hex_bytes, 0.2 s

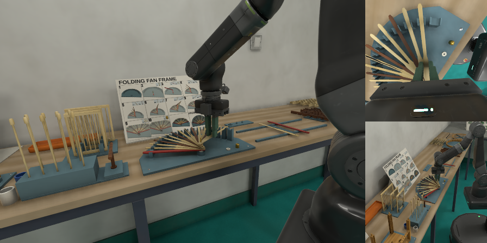R 94 211 581, 1 100 0, 76 0 -65, 13. Base. Camera 266, -2 27 96, 100 6 0

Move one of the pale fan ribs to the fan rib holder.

80880673A800800800EAD800800800
